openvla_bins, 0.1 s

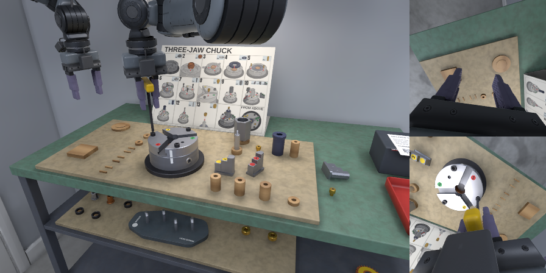R -139 -83 665, 3 90 44, -93 18 -31, 22. L -363 -137 823, 2 90 43, 69 -33 65, 62. Base. Camera 382, -2 -90 -43

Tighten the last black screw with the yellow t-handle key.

128 128 128 129 127 129 45 128 128 128 128 128 128 168 128 128 128
